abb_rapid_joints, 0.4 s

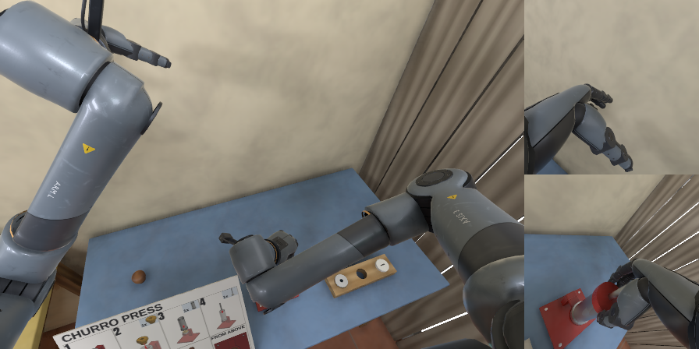R joints 56 41 -101 122 33 -104 156, 399 -99 1055, -1 0 -100, 61 -79 0, 51, tips 18 13 124, 27 82 125, 6 80 125, -14 43 56. L joints 43 31 -23 128 0 -100 110, 599 131 1535, 74 -45 -50, -58 -80 -13, 96, tips 17 13 122, 29 -106 123, 6 -107 125, -18 -107 121. Torso joints 942. Base. Camera 128 -13 1696, 67 -11 -74, -17 -99 0
T_ROB_R: MoveAbsJ [56.5,41.3,-100.8,121.7,32.9,-103.8,155.6], vmax, fine, tool0;
T_ROB_R: g_MoveTo 51.4;
T_ROB_R: Set_thumb [18.1,12.9,123.9];
T_ROB_R: Set_index [26.7,81.7,124.7];
T_ROB_R: Set_middle [5.6,79.9,124.7];
T_ROB_R: Set_ring [-13.6,42.9,55.9];
T_ROB_L: MoveAbsJ [43.5,31.0,-23.4,128.5,0.1,-99.6,110.3], vmax, fine, tool0;
T_ROB_L: g_MoveTo 96.0;
T_ROB_L: Set_thumb [16.8,12.7,121.9];
T_ROB_L: Set_index [29.1,-106.0,123.5];
T_ROB_L: Set_middle [5.6,-106.9,124.6];
T_ROB_L: Set_ring [-18.0,-107.0,121.0];
Set_torso [942.1];
Set_base [0.0,0.0,0.0];

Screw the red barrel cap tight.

T_ROB_R: MoveAbsJ [56.4,41.4,-100.8,121.7,32.8,-103.8,155.5], vmax, fine, tool0;
T_ROB_R: g_MoveTo 36.7;
T_ROB_R: Set_thumb [20.1,43.9,116.9];
T_ROB_R: Set_index [25.7,69.3,123.4];
T_ROB_R: Set_middle [5.6,66.1,121.3];
T_ROB_R: Set_ring [-13.5,43.0,55.8];
